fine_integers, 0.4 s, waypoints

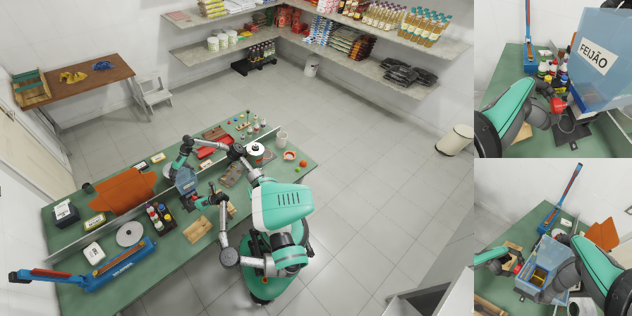R 532 -353 1155, -10 20 -98, 88 48 1, 96, tips 18 -19 119, 21 112 119, 4 111 121, -13 111 119, -28 111 97. L 494 -280 988, 36 -65 -67, -89 -46 -4, 28, tips 13 -25 124, 24 -69 125, 6 -68 124, -10 -43 56, -22 -42 51. Base. Camera 383 436 2216, -14 -62 -77, -98 21 1
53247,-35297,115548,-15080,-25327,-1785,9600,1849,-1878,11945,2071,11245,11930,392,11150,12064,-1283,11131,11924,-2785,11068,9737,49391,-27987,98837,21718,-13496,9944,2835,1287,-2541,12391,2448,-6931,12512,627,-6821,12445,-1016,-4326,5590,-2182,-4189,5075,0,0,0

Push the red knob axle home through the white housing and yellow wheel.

53511,-35398,114399,-15088,-25211,-1896,9600,1751,2074,12554,2084,9130,12467,444,10341,12198,-1263,10420,12170,-2792,10778,9937,49958,-29688,98598,21564,-13661,9877,1347,2016,-6825,10395,2128,-4618,11717,548,-4805,11549,-1016,-4326,5590,-2182,-4189,5075,5,-2,0
